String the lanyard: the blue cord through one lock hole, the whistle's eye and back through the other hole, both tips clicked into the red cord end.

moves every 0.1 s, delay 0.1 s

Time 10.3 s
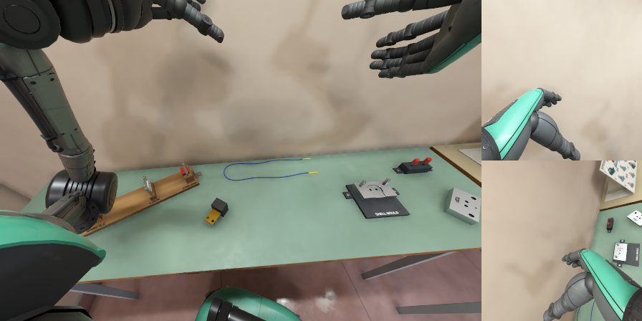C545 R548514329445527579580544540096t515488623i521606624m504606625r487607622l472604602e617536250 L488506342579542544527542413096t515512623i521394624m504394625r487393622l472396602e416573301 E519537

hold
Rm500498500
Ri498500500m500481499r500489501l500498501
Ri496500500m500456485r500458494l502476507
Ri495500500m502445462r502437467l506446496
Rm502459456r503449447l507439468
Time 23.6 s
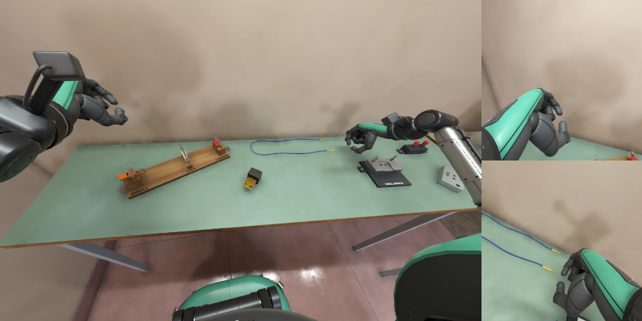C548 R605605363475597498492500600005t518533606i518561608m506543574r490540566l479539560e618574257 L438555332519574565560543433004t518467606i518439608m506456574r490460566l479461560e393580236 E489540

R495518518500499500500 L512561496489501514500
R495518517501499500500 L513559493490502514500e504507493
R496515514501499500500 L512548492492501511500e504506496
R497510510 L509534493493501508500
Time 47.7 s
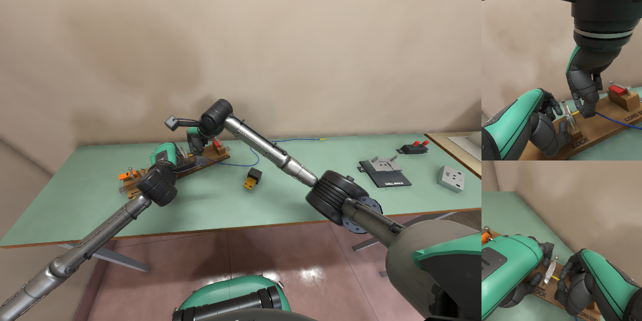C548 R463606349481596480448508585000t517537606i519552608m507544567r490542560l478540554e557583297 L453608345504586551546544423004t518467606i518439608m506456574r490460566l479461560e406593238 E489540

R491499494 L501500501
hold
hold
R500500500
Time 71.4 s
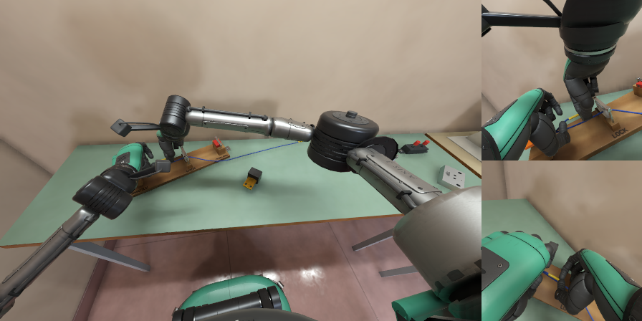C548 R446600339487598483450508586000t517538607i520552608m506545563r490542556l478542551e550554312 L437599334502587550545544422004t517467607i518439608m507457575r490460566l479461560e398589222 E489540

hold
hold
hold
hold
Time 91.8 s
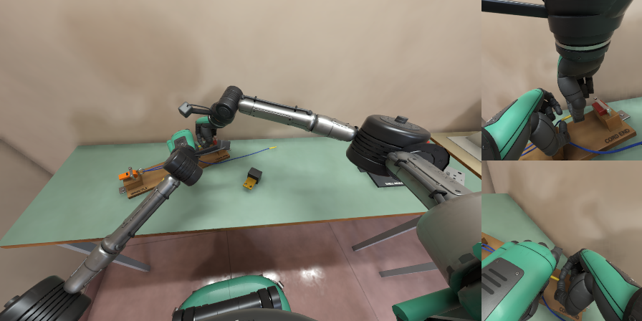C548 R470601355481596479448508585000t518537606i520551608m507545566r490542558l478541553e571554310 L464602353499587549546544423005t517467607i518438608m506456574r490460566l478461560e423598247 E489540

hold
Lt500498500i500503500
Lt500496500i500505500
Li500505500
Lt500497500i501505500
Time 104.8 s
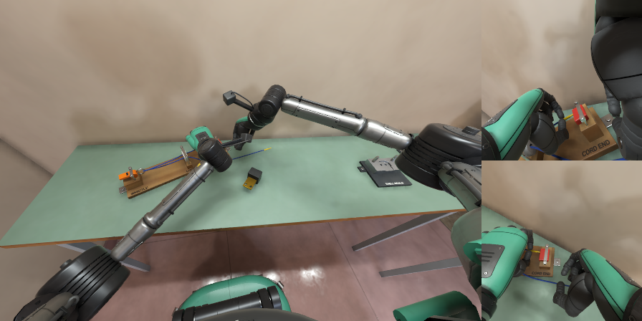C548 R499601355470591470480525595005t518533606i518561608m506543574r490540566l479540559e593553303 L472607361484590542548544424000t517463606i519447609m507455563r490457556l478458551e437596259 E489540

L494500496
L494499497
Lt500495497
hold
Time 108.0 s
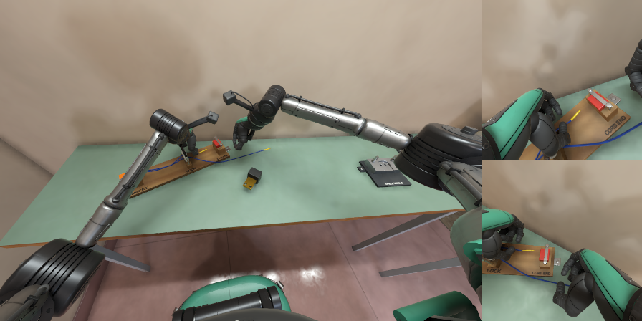C548 R499601356470590469480526595005t518533606i518561608m506543574r490540566l479540559e593553303 L463608358512599505534501406007t517469607i518437608m506457574r490459567l479461562e426591262 E489540

L503500503500517498500l500500499
L503501503500517499500l501501497
L503504503500515499500
L502506503500512499500l500500498
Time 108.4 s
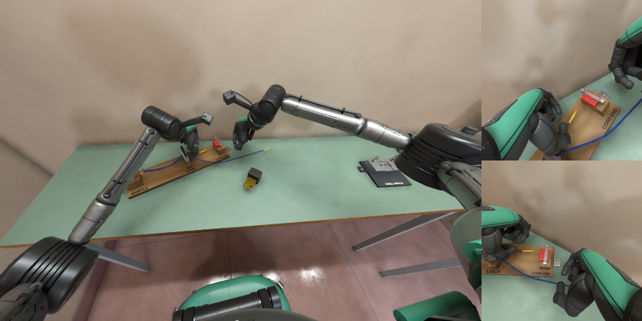C548 R499601356470590469480525595005t518533606i518561608m506543574r490540566l479540559e593553303 L464608359514599502511500401008t517469607i518437608m506457574r490459566l479461562e424589262 E489540

L502506501500507499500
L502507500
hold
hold
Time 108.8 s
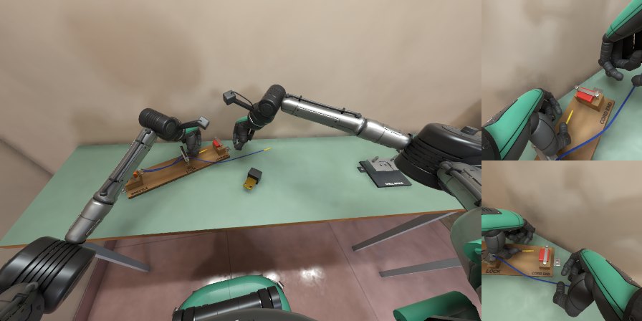C548 R499601356470590469480526595005t518533606i518561608m506543574r490540566l479540559e593553303 L465610360515599500500500400008t517470607i518437608m506457574r490459566l478461560e423589262 E489540

hold
L500505500501500500500
L500509500
L499510500
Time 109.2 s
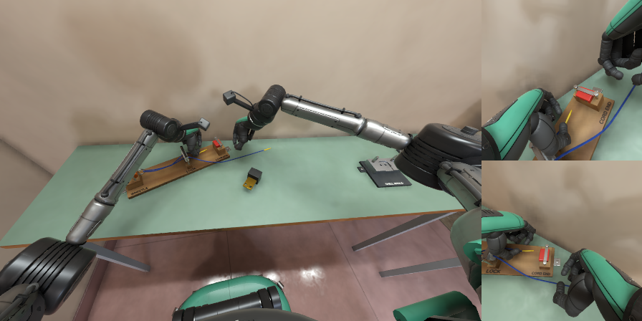C548 R499601356470590469480526595005t518533606i518561608m506543574r490540566l479540559e592553303 L465611360515599500500500400008t517470607i518437608m506457574r490459566l478461560e423590262 E489540

L499508500
hold
L500501500
hold
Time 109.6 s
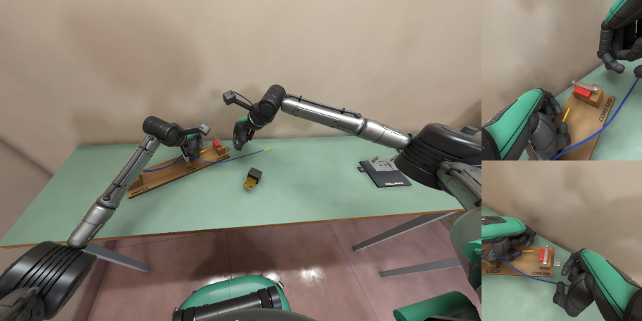C548 R499601356470590469480526595005t518533606i518561608m506543574r490540566l479540559e593553303 L465615360515599501500501400008t517470607i518437608m506457574r490459566l478461560e423590260 E489540

hold
L500501500
L500502500
L500503500
L500503500
L500503500
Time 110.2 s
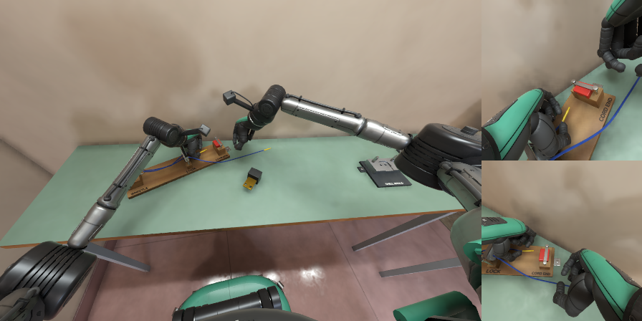C548 R499601356470590469480526595005t518533606i518561608m506543574r490540566l479540559e592553303 L465616360515599501500501400008t517470607i518437608m506457574r490459566l478461560e423591260 E489540

L500500500
hold
hold
hold
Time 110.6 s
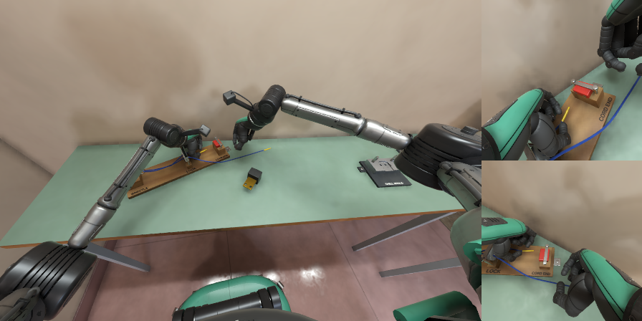C548 R499601356470590469480526595005t518533606i518561608m506543574r490540566l479540559e592553303 L465616360515599501500501400008t517469606i518437608m506457574r490459566l478461560e423591260 E489540

hold
hold
L500499499
L500498499t500497500i500503500
Lt500495500i500505500
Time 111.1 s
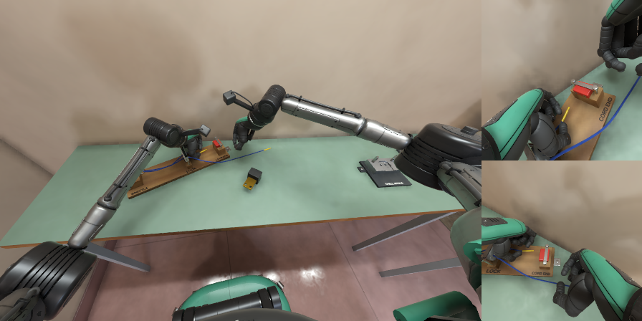C548 R499601356470590469480526595005t518533606i518561608m506543574r490540566l479540559e592553303 L465616360515599501500501400008t517469607i518437608m506457574r490459566l478461560e423591260 E489540

hold
Li501505500
Li501505500
Lt500499500i501505500
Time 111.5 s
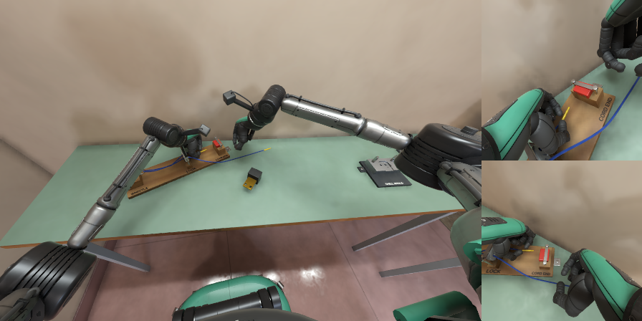C548 R499601356470590469480526595005t518533606i518561608m506543574r490540566l479540559e592553303 L465616360515599501500501400001t517465607i518441608m506457574r490459566l478461560e423591260 E489540

Lt500498500i500505500
Lt500497500i500505500
Lt500497500i500505499
Lt500496500i501505499
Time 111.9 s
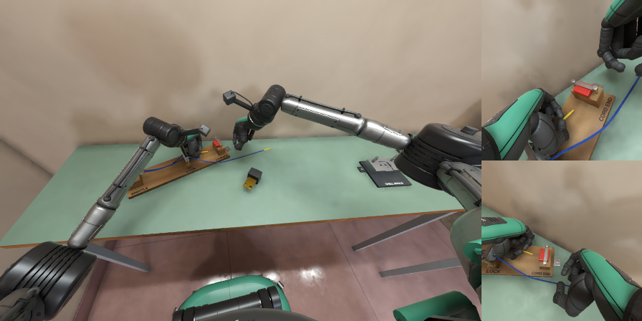C548 R499601356470590469480526595005t518533606i518561608m506543574r490540566l479540559e592553303 L465616360515599501500501400000t517463607i519447608m506457574r490459566l478461560e423591260 E489540

Lt501498498i501503498
Lt501495496i501506496m500500497r500500497l501500497
Lt501494496
Lm500500497r500500497
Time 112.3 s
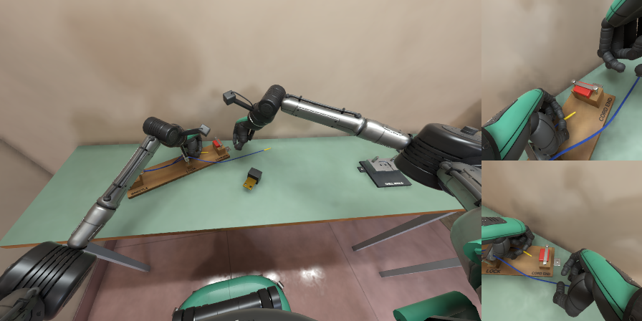C548 R499601356470590469480526595005t518533606i518561608m506543574r490540566l479540559e592553303 L465616360515599501500501400000t518463607i519448609m506457574r490459566l478461560e423591260 E489540

Lm500500497r500500497l501499497
Lm500500497
Lm500500497r500500497
L500499500m500500497r500499497l500500498
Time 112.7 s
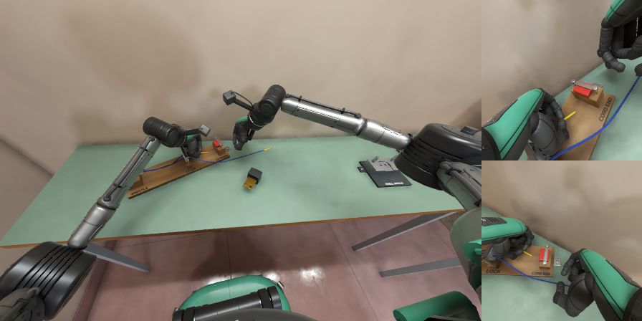C548 R499601356470590469480526595005t518533606i518561608m506543574r490540566l479540559e592553303 L465616360515599501500501400000t518463607i519448608m506457569r490459561l479460555e423591260 E489540

L501493500
L502487501501500500500m500500497r500499497l500500498
L503484500504497500500
L503486498506492501500
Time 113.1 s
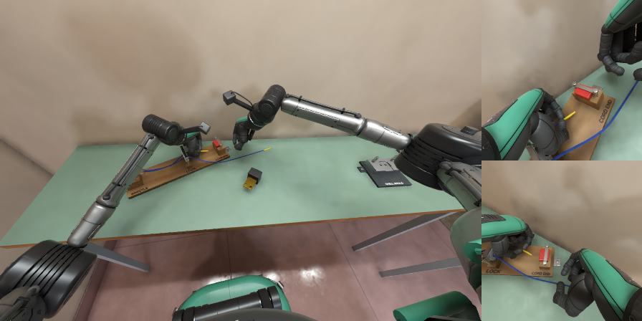C548 R499601356470590469480526595005t518533606i518561608m506543574r490540566l479540559e593553303 L465613360515599501500501400000t518463607i519448608m506457566r490459558l479460553e423590261 E489540

L503490496509488503500m500499498r500499499l500499499
L504494496512485504500
L504496496513484504500
L504496496513484504500
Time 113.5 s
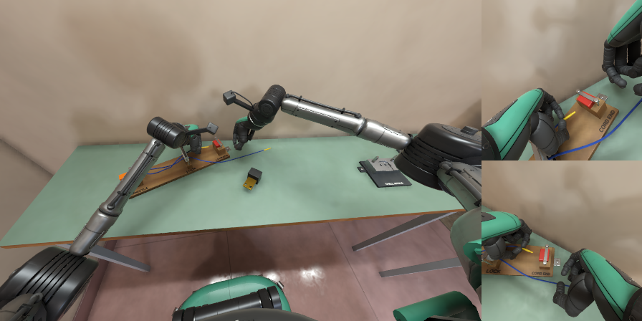C548 R499601356470590469480526595005t518533606i518561608m506543574r490540566l479540559e593553303 L466609360511598514512512402000t518463607i519448608m506456564r490458557l478459552e425593258 E489540

L504496496513483504500
L504497496513484504500
L505498498512490504500
L505500500509496504500
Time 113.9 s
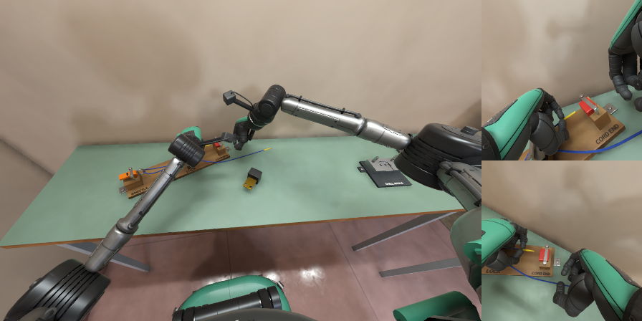C548 R499601356470590469480526595005t518533606i518561608m506543574r490540566l479540559e592553303 L468607359499593536536534413000t518463607i519448608m506456563r490458557l478459552e430598253 E489540

L503501501505499503500
hold
L500500500
hold
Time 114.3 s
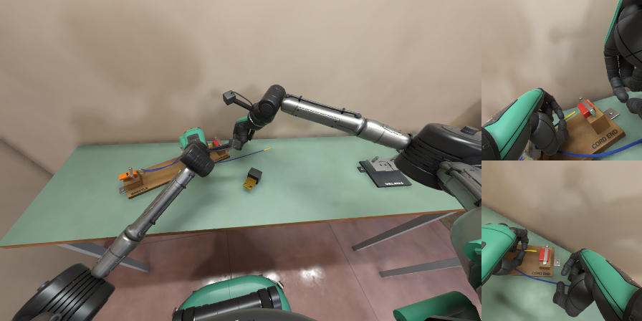C548 R499601356470590469480526595005t518533606i518561608m506543574r490540566l479540559e592553303 L469607359493589544538543418000t518463607i519448608m506456563r490458557l478459552e431599252 E489540

L501499500
L503499502500501501500
L505499503
L506499503e499496507
L505499502e497494508
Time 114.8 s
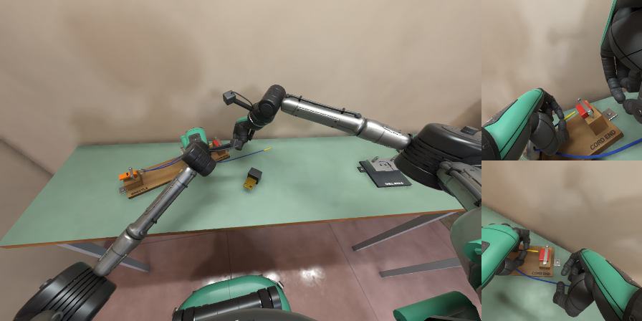C548 R499601356470590469480526595005t518533606i518561608m506543574r490540566l479540559e593553303 L470607360493589544537544418000t518463607i519448608m506456563r490458557l478459552e432599253 E489540

hold
L501499501
hold
hold
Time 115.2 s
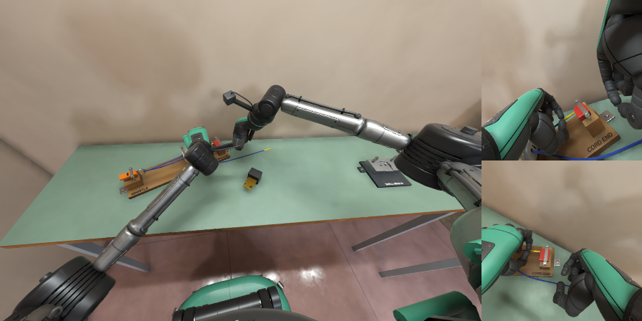C548 R499602356470590469480526595005t518533606i518561608m506543574r490540566l479540559e593553303 L471607361493589544537544418000t517463607i519448608m506456563r490458557l478459552e431597255 E489540

hold
L503500500t501491496i502508495
L504500500500499500500t502485491i503513490m500500501r500500501l501500501
L505500501500498500500t503478486i504519485
